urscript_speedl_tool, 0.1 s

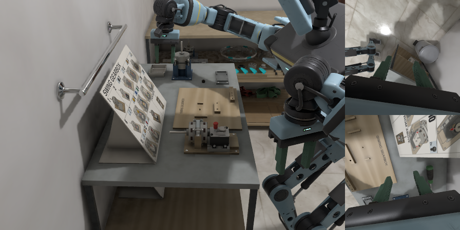R -49 532 1345, -5 100 -4, -100 -5 7, 52. L 246 488 598, 1 100 0, -96 1 -29, 52. Base. Camera 721, -2 51 86, 100 3 0

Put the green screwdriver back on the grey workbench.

speedl(in_tool([0.205, -0.118, -0.037, 0.06, -0.08, 0.00]), a=5) # right
rq_move(135) # right
speedl(in_tool([0.000, 0.000, 0.000, 0.00, 0.00, 0.00]), a=5) # left
rq_move(135) # left
set_base([0.000, 0.000, 0.00])
